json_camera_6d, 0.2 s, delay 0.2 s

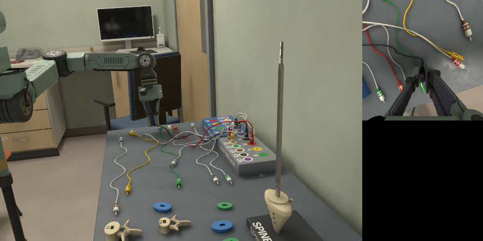R -110 5 1377, 12 99 10, -95 8 29, 11. Base. Camera 1221, -6 -95 -30
{"arm": {"position": [-0.110, 0.005, 1.377], "rotation": [-0.283, 0.125, -0.951, -0.952, 0.082, 0.295], "gripper": 0.011}, "base": [0.000, 0.000, 0.000]}

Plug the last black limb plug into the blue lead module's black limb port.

{"arm": {"position": [-0.095, -0.031, 1.351], "rotation": [-0.224, -0.136, -0.965, -0.955, 0.230, 0.189], "gripper": 0.000}, "base": [0.000, 0.000, 0.000]}
